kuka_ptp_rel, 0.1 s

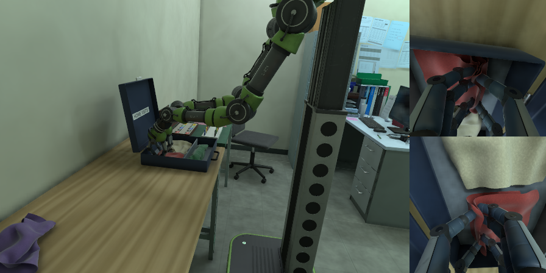R joints -19 21 63 -11 -45 -153, 632 -31 854, 0 11 -99, -100 0 0, 0, tips 0 -11 144, 12 7 145, -12 5 147. L joints -17 20 65 -11 -45 -155, 631 53 854, 1 -10 -100, 100 2 0, 0, tips 0 5 143, 12 -13 143, -12 -7 147. Torso joints 744. Base. Camera 224 1187 1356, 15 -94 -31, -98 -17 5

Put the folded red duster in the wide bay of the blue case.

R: GRIP(25.1)
R: SET_thumb({thumb_x 0.0, thumb_y -2.3, thumb_z 0.4})
R: SET_index({index_x 0.0, index_y 2.6, index_z 0.1})
R: SET_middle({middle_x 0.0, middle_y 3.2, middle_z 0.1})
L: GRIP(25.2)
L: SET_thumb({thumb_x 0.0, thumb_y 2.3, thumb_z 0.6})
L: SET_index({index_x 0.0, index_y -1.8, index_z 0.8})
L: SET_middle({middle_x 0.0, middle_y -2.0, middle_z -0.6})
